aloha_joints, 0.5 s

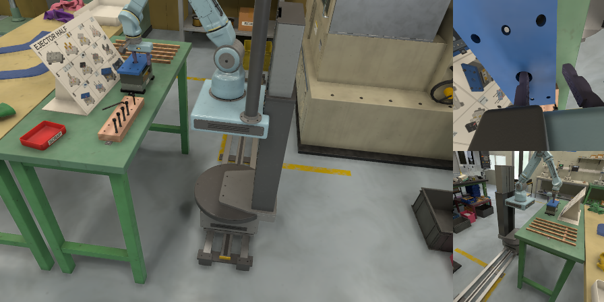R joints 3 26 -3 120 -9 40 72, 483 -40 939, 0 0 -100, -100 -1 0, 50. Torso joints 515. Base. Camera -92 1323 1597, 8 -77 -63, -99 -14 4
[0.055, 0.448, -0.049, 2.090, -0.150, 0.704, 1.256, 0.70, 0.515, 0.000, 0.000, 0.000]

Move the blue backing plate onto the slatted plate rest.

[0.057, 0.464, -0.048, 2.111, -0.132, 0.660, 1.263, 0.00, 0.515, 0.000, 0.000, 0.000]
